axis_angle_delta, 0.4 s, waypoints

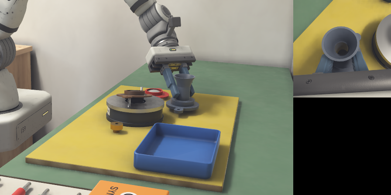R 610 -99 59, 42 -59 -69, -82 -58 0, 31. Camera 694 -1129 325, -16 95 -27, 98 18 4

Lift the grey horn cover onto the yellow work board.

position: 0.0 0.0 -0.2; rotation: -0.10 0.43 -0.90 0.1; gripper: 0.0
